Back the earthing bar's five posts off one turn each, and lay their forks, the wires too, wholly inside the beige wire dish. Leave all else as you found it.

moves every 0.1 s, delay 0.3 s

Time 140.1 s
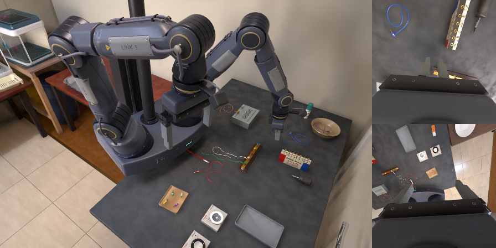C542 R502604353500600500424500435110e434563388 L604701446517599498457505410018e553577446

L452501481502506507500
L454504482502506507500e480499485
L462512485501505506500e491504485
L473522490500503504500
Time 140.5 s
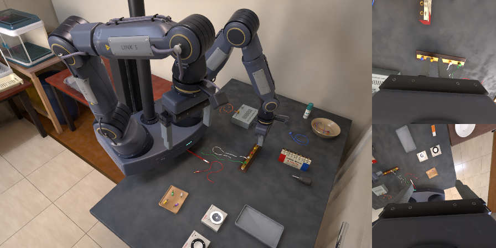C542 R502604353500600500424500435110e434563388 L583701437507600499448503415018e542574442

L486529495500502502500
L495529499
L499523501
L500515501
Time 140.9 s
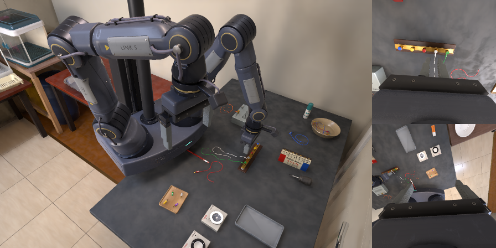C542 R502604353500600500424500435110e434562388 L568710431500600500442500418018e541578434

L499508500
hold
hold
L500499501
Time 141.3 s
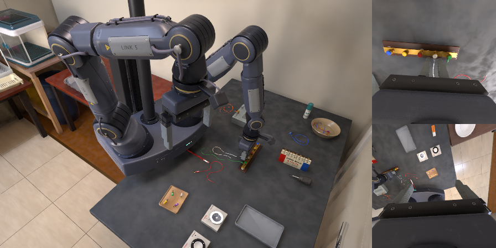C542 R502604353500600500424500435110e434562388 L568717431500600500442500418018e548582433

hold
hold
hold
L500500501
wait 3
L500500501500500500482
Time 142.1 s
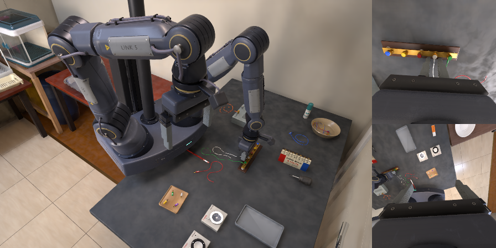C542 R502604353500600500424500435110e434562388 L568718431500600500442500418018e549583433

hold
hold
L499499500
hold
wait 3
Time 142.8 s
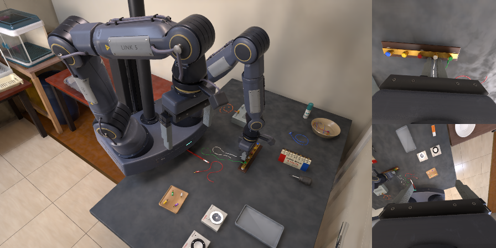C542 R502604353500600500424500435110e434562388 L568718431500600500442500418006e550583433

L498499503
L495499506
L492496508500499499500
L491491507
L491480506
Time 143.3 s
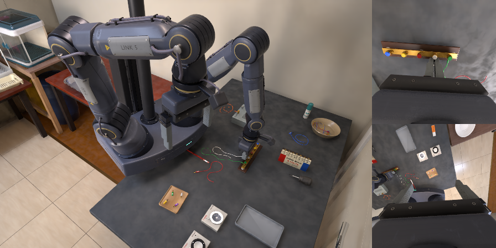C542 R502604353500600500424500435110e434562388 L568718431500600500442500419002e550583433

L493467505
L495456503
L496452502
L497449502e448477523
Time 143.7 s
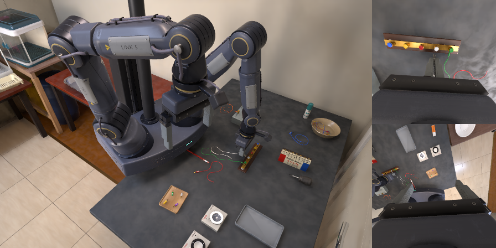C542 R502604353500600500424500435110e434562388 L565714434501600500443500418002e546579436

L497447502e450480527
L498446502e455484532
L498447502e461489532
L498447502e464493530
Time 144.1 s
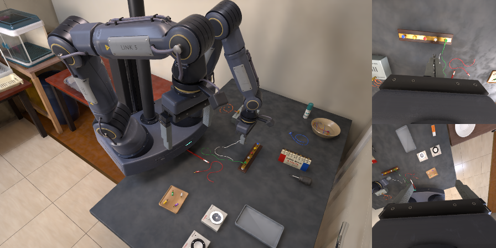C542 R502604353500600500424500435110e434563388 L563693435500600499443500418002e525567445

L499448502e468497524
L501450503e474499519
L505455505e483500513
L512459507e492500508
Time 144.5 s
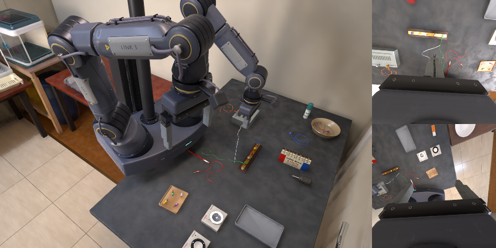C542 R502604353500600500424500435110e434562388 L562670436500600499443500418002e507561460

L517466508500499499500
L524472509500498497500
L530478511499496496500
L536484513499494494500
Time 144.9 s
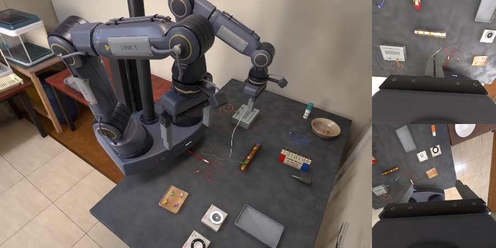C542 R502604353500600500424500435110e434562388 L564651437500600500443500418002e498561466

L543490515499494493500
L547495516499494493500
L550499518498494493500
L550500518498494494500
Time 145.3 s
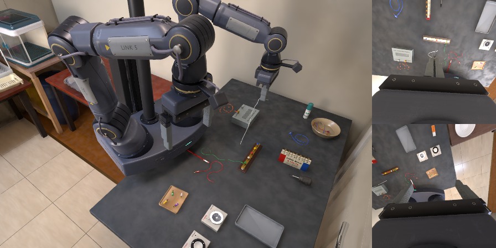C542 R502604353500600500424500435110e434563388 L577641442506600499448502415002e502560467

L551499518498494493500
L551499517498494493500
L550500517499494493500
L551500517499494493500
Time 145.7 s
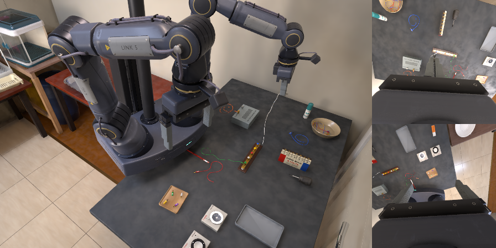C542 R502604353500600500424500435110e434562388 L598640449515599498456504410002e517560468

L551499517498494493500
L552499517498494493500
L550500516498494493500
L550500516499494493500e536518483
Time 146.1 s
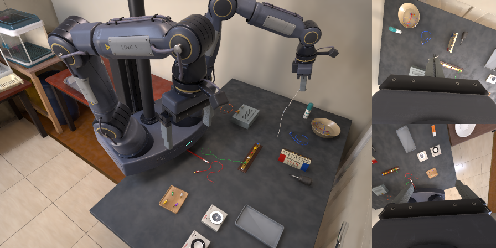C542 R502604353500600500424500435110e434562388 L621640457524597498465506407002e532562467

L551500517499494493500e537522486
L551500517498494493500e538524491
L551500517498494493500
L549499516498495493500
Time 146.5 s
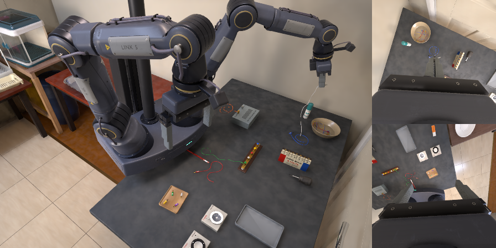C542 R502604353500600500424500435110e434562388 L646640466534594499476507403002e551571460

L545500514498495494500
L540500513499495494500
L535500511499496495500
L528500508499497496500
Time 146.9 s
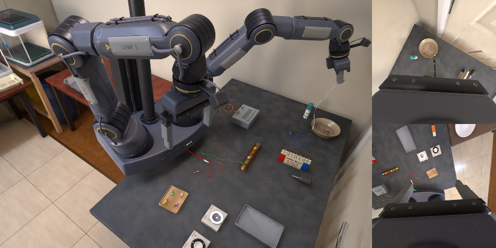C542 R502604353500600500424500435110e434562388 L666640473542591500484507402002e564580460

L521500506499498496500
L515499504499498497500
L509499503
L504499502
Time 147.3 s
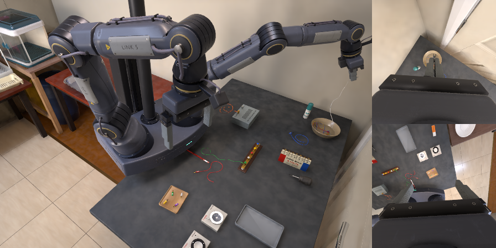C542 R502604353500600500424500435110e434562388 L681640478547588501491506401002e576592463

L501499501500500499500
hold
hold
hold
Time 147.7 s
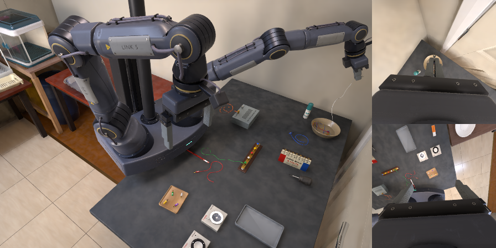C542 R502604353500600500424500435110e434562388 L687640480550587501493506400002e580596466

hold
L498498499
L497498499
L497498500
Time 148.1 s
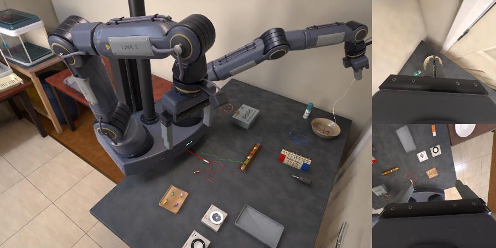C542 R502604353500600500424500435110e434562388 L687640480550586501493506400002e580596466

hold
hold
hold
hold
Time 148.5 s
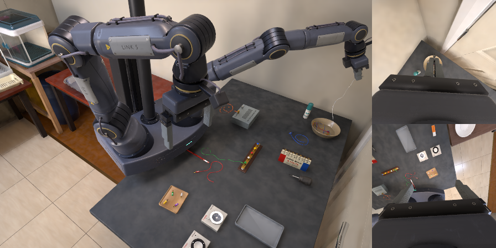C542 R502604353500600500424500435110e434562388 L686640479550586501493506400002e580596466

L498516501
L498533503
L499541503e503507492
L499540503e505510492
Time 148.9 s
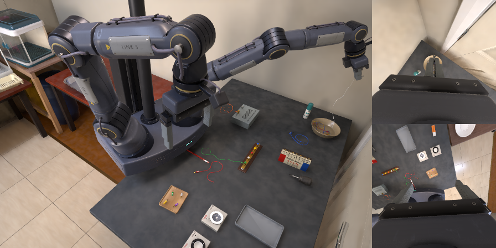C542 R502604353500600500424500435110e434562388 L687641480550586501493506400002e580596466

L499540499
L500538496
L501538492
L501537490
